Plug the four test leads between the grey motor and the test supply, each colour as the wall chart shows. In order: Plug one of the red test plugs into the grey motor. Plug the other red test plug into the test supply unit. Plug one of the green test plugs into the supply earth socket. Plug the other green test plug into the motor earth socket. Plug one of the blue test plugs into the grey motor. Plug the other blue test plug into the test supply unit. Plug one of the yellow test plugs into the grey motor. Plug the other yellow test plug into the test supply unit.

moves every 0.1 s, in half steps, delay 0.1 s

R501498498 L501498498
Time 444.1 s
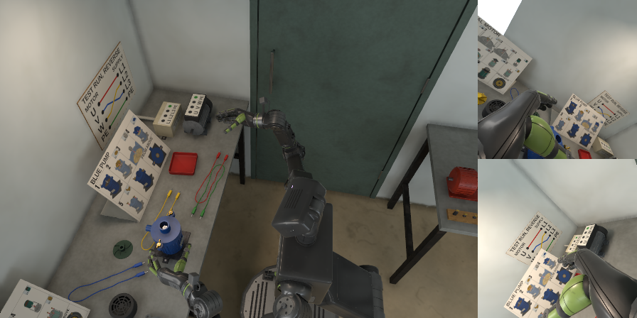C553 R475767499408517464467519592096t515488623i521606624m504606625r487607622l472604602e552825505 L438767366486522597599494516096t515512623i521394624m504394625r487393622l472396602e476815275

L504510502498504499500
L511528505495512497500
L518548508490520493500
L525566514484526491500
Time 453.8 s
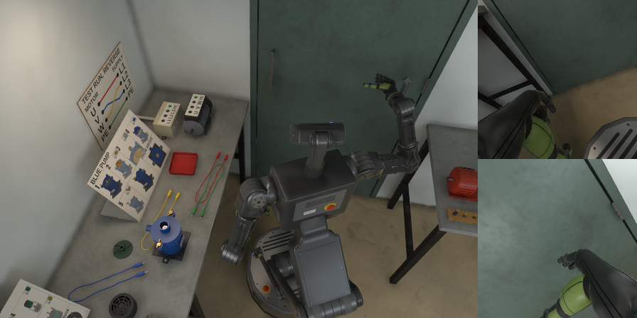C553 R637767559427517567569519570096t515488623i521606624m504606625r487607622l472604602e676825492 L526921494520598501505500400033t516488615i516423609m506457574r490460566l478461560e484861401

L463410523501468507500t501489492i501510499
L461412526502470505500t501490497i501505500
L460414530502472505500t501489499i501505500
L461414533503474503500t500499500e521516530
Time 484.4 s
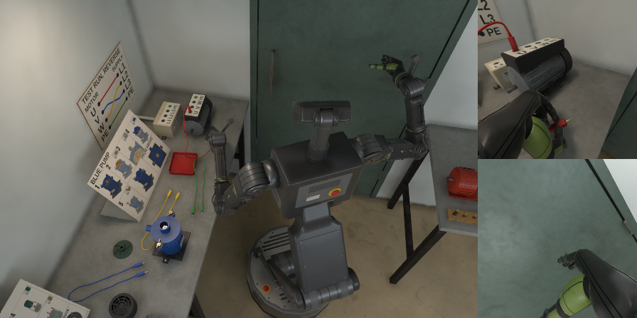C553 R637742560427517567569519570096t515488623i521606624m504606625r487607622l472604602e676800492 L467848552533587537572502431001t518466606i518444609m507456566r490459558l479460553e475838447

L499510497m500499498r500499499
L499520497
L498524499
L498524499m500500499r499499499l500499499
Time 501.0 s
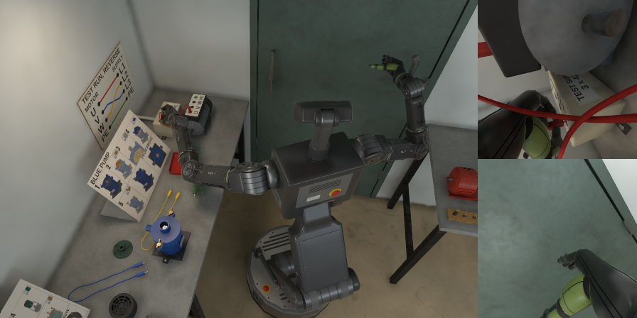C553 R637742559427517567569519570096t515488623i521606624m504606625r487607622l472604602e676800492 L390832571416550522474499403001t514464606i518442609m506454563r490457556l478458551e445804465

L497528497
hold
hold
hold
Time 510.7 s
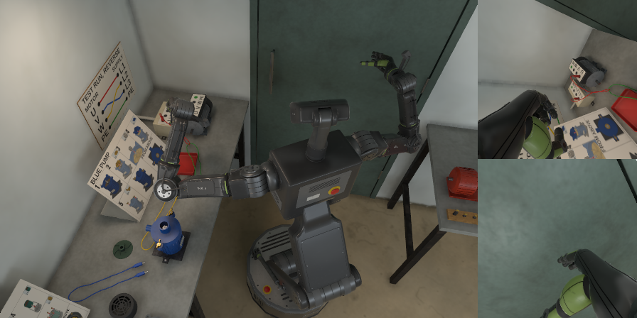C553 R623742568421517559562519576096t515488623i521606624m504606625r487607622l472604602e669800505 L421765502443582507487499401008t517470606i518436608m506457575r490460566l479461560e426777426

B508503555
B509504561
B510504566
B511504571
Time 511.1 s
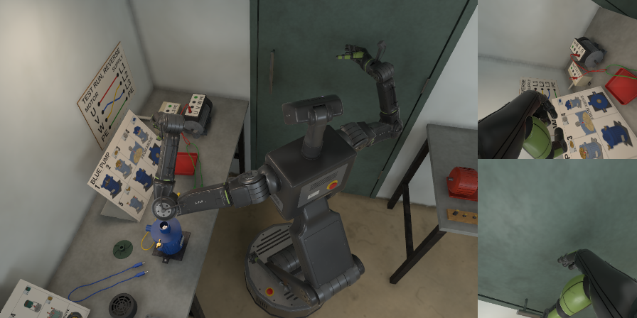C553 R595742580412517544547519586096t515488623i521606624m504606625r487607622l472604602e652800527 L409765479443582497505499400008t517470606i518436608m506457575r490460566l479461560e428777405

B511504575
B512505578
B512505579
B512505580
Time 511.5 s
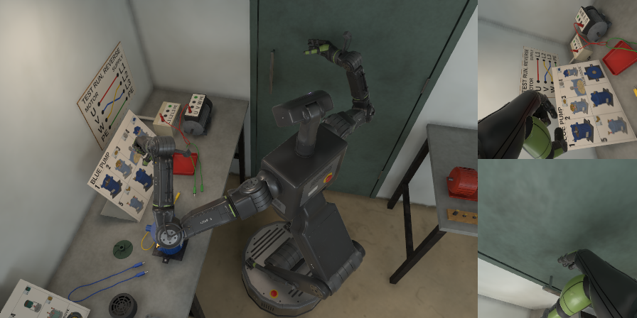C553 R557742589404517522525519595096t515488623i521606624m504606625r487607622l472604602e625800550 L400765446445582483529499404008t517470606i518436608m506457575r490460566l479461560e436777378

B512505580
B512505578
B511505576
B511505573
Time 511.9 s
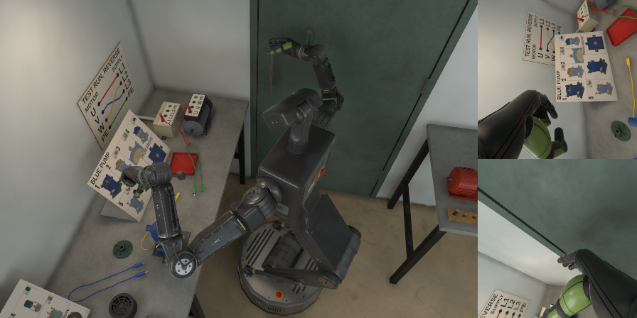C553 R517742587401517498501519598096t515488623i521606624m504606625r487607622l472604602e592800566 L399765411451582471551499414008t517470606i518436608m506457575r490460566l479461560e450777354

B510504567
B509503562
B508503556
B508503549
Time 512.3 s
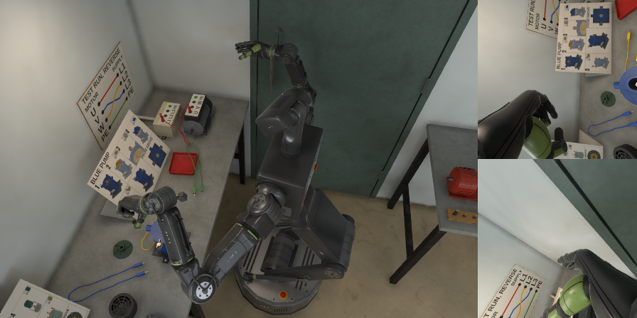C553 R486742579404517479482519597096t515488623i521606624m504606625r487607622l472604602e564800573 L404765384458582462566499425008t517470606i518436608m506457575r490460566l479461560e465777338

B506503541
L501498498500498500500 B505502534
L503498499 B504501525
B503501515
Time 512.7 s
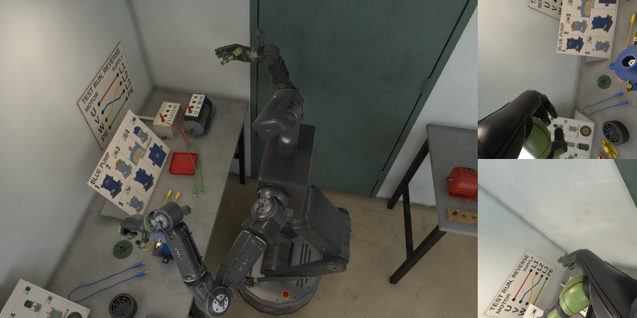C553 R469742572407517469472519594096t515488623i521606624m504606625r487607622l472604602e547800575 L409765369462582457575500434008t517470606i518436608m506457575r490460566l479461560e475777330

B501500506
hold
hold
hold
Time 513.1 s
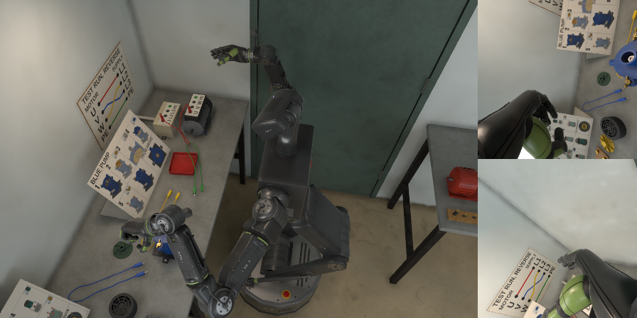C553 R468742572407517468471519594096t515488623i521606624m504606625r487607622l472604602e546800575 L410765368463582457575499434008t517470606i518436608m506457575r490460566l479461560e476777329

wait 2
Rm500499500
Ri498500500m500488501r500494501l500499500
Ri496500500m500457488r500467498l502482507
Ri495500500m502443464r502439474l505451500
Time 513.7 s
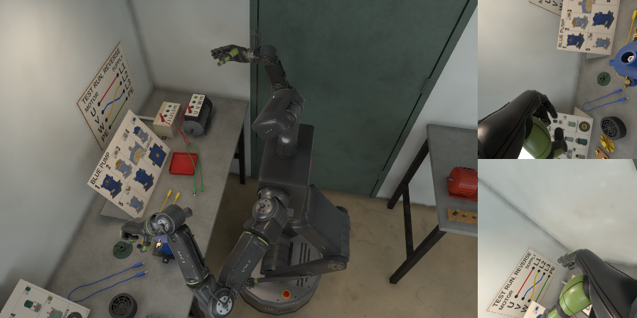C553 R468742572407517468471519594096t515488623i520606624m504597626r487602622l472603603e546800575 L410765368463582457575499434008t517470606i518436608m506457575r490460566l479461560e476777329

Rm502458455r502446453l507438474
Ri498500500m502482467r504472453l505458454
Rr502494474l503485462
Rm500498493r500499492l500501483
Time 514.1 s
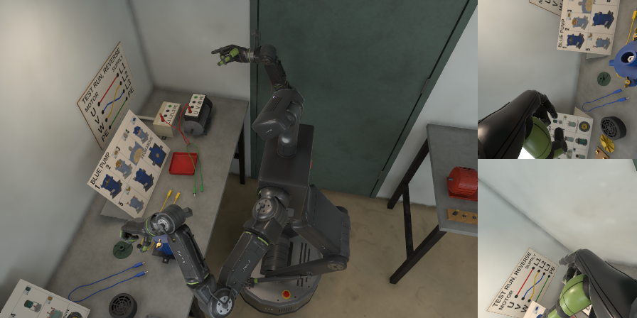C553 R468742572407517468471519594072t515488623i516605624m506545580r490540574l478538571e546800575 L410765368463582457575499434008t517470606i518436608m506457575r490460566l479461560e476777329

Rr500500494l501501494
R498502495502496501500t500510501i500490501m500500497l501501496
R492512483507490499500t500512501i500489501
R485526471510484498500t500513500i500487499l500500499
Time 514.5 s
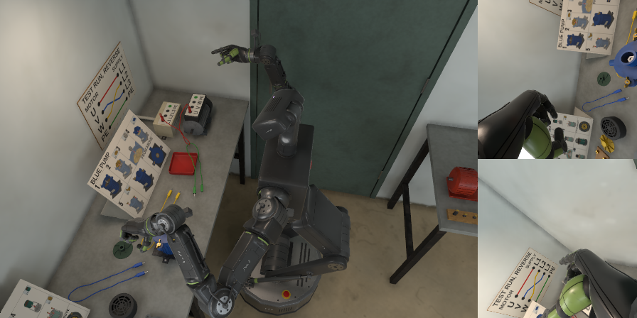C553 R468742571408517466469518593062t515494624i515599625m506544575r490540566l479539560e546801574 L410765368463582457575499434008t517470606i518436608m506457575r490460566l479461560e476777329

R478538461514476498500t500510496i500487489
R475546453517472497500t500511490i500485483
R473550450517470497500t501512484i501489486
R473552448519470498500t501510486i501490493
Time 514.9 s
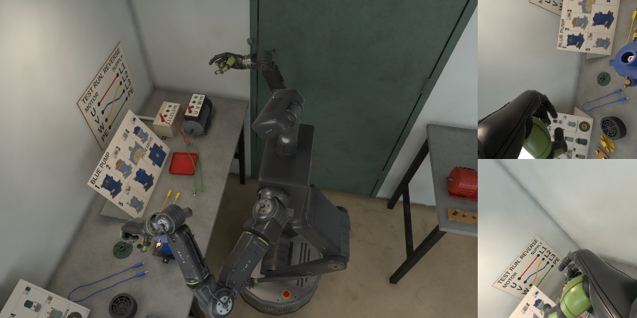C553 R463752561416524452453509588037t516510617i516579611m506544575r490540566l479539559e545809569 L410765368463582457575499434008t517470606i518436608m506457575r490460566l479461560e476777329

R473556448520470496500t501512492i501490498
R474558446520472496500t501510497
R472562445519472498500t501511499i501495500
R473562444519472498500t500503500i500499500
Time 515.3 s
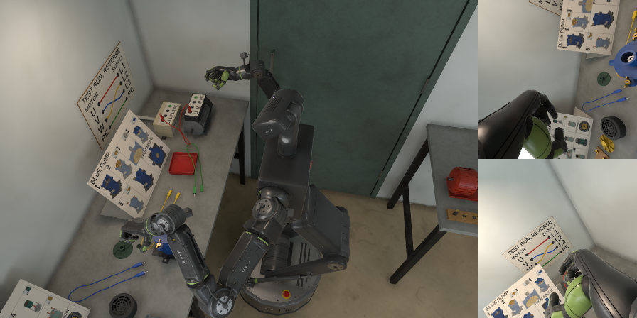C553 R457765549429534439434498575018t517523606i517569608m506544574r490540566l479539559e546817564 L410765368463582457575499434008t517470606i518436608m506457575r490460566l479461560e476777329

R475564444520472496500t499502498i501493497m500500498r500500498l500500499
R475566444520472496500t500499500i500497500m501500500r500500501l501500500
R475568444520472496500t500502501r500500501l500500501
R476570443520472496500t501503500i501497500m500500501r500501500l501500500
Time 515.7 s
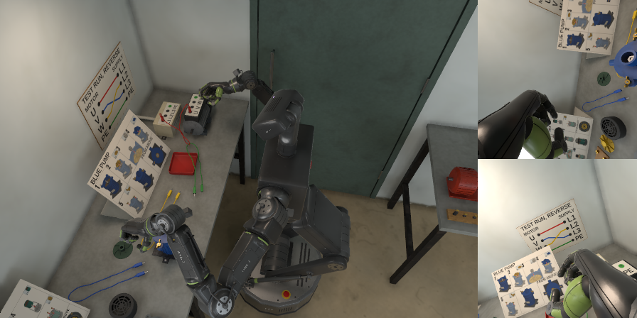C553 R452780536444546431419490558012t517527606i518564607m507543574r490540566l479539559e547820560 L410765368463582457575499434008t517470606i518436608m506457575r490460566l479461560e476777329

R479572442520472496500t501511496i502490495m500500497r500500497l500500498
R479572442521474497500t501501500i500501501m499500500r499500500l500500499
R480572442521474497500t500498501i499505502r500500501l500500501
R483572441521474497500m500500502
